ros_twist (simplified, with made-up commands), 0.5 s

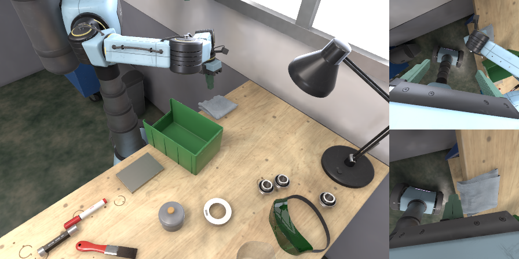R 440 -158 42, 11 -20 -97, 53 -82 22, 0. L 354 -39 399, 0 0 -100, 0 -100 0, 110. Camera 237 -1047 804, 10 65 -76, 99 -15 0

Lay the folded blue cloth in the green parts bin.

right_twist: {linear: {x: -0.037, y: -0.011, z: 0.006}, angular: {x: -0.60, y: -0.39, z: 0.00}}
right_gripper: {position: 0.005}
left_twist: {linear: {x: 0.000, y: 0.000, z: 0.000}, angular: {x: 0.00, y: 0.00, z: 0.00}}
left_gripper: {position: 0.110}
